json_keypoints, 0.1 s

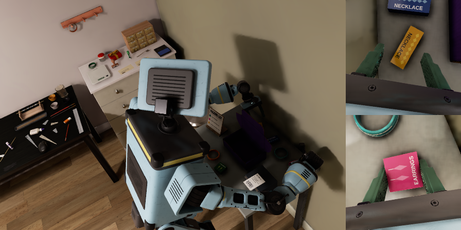R 621 -205 16, 8 49 -87, 98 -19 -1, 51. L 637 129 96, 6 -53 -85, -96 21 -19, 63. Base. Camera -86 -811 1392, 17 70 -70, 87 -44 -22
{"right": {"points": [611.1, -263.8, 120.5, 586.4, -198.4, 16.7, 655.8, -212.2, 15.7]}, "left": {"points": [630.6, 192.1, 197.4, 597.7, 137.7, 87.6, 677.1, 120.3, 103.6]}, "base": [0.0, 0.0, 0.000]}

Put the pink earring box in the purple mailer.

{"right": {"points": [610.9, -263.7, 120.4, 587.7, -198.5, 16.7, 654.2, -211.8, 15.6]}, "left": {"points": [630.9, 187.4, 197.0, 596.6, 132.7, 87.7, 676.8, 117.3, 101.6]}, "base": [-0.2, -0.3, 0.000]}
